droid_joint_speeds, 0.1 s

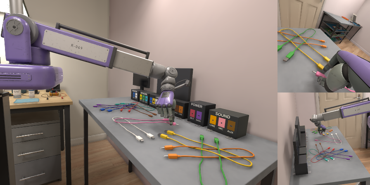R joints 11 77 152 -34 -91 136, 616 -233 40, 18 -14 -97, -75 -66 -4, 0, tips 16 39 122, 16 60 122, 7 32 74, -8 28 66, -17 31 58. Torso joints 682. Base. Camera 262 -756 248, 35 93 -14, 94 -34 5

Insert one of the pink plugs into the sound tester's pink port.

[0.08, 0.09, 0.006, -0.14, 0.33, -0.66, 1.00, 0.000, 0.000, 0.000, 0.000, 0.000, 0.000, -0.004, 0.006, -0.011, 0.000, 0.000, 0.000, 0.000, 0.000, 0.000, 0.000, 0.000, 0.000, 0.00]
